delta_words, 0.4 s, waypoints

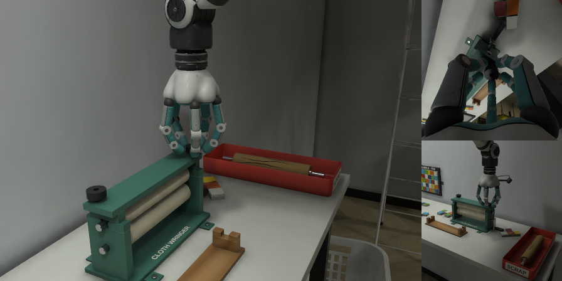R -36 254 736, 0 100 0, 70 0 -72, 36, tips 0 -26 147, 24 -8 147, 15 21 147, -15 21 147, -25 -8 147. Camera 409, 0 32 95, 100 0 0

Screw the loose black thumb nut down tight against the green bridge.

R right 0 tipaway 0 close 11t500506500i495502500m497495500r503495500l506502500
